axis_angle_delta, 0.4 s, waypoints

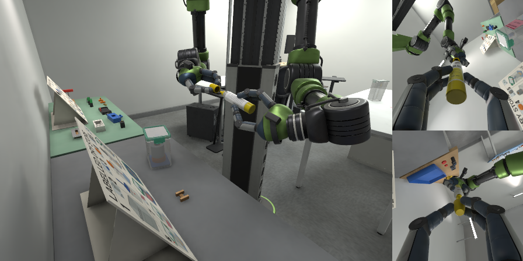R 437 43 336, 36 91 -21, -85 41 33, 10, tips 0 -13 144, 12 13 145, -12 14 146. L 479 145 311, -37 -91 21, 54 -39 -75, 16, tips 0 16 144, 12 -17 146, -12 -15 146. Base. Camera 989 316 457, -79 -48 -39, -51 86 -1

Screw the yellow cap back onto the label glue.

right position: 0.1 -0.1 0.0; rotation: -0.35 -0.92 0.18 19.3; gripper: 0.0; thumb: 0.0 1.7 -0.8; index: 0.0 -1.7 -0.8; middle: 0.0 -1.7 -0.7
left position: 0.0 0.0 0.0; rotation: -0.93 0.36 0.12 0.1; gripper: 0.1; thumb: 0.0 -2.0 -0.9; index: 0.0 1.7 -0.7; middle: 0.0 1.4 -0.5
base: 0.0 0.0 0.0
